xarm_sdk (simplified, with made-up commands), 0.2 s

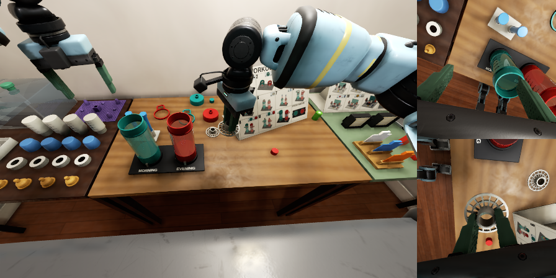R 475 -85 221, 0 0 -100, 95 31 0, 26. L 541 302 305, 0 0 -100, 21 -98 0, 98. Base. Camera 176 -4 518, 63 -4 -77, -6 -100 0
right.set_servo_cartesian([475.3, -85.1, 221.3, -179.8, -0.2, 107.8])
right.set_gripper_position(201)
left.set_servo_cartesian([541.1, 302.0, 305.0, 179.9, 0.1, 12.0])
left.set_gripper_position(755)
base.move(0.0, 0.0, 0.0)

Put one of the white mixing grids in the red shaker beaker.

right.set_servo_cartesian([483.6, -41.5, 247.3, -180.3, 0.0, 110.3])
right.set_gripper_position(125)
left.set_servo_cartesian([540.9, 302.0, 305.3, 179.8, 0.1, 11.9])
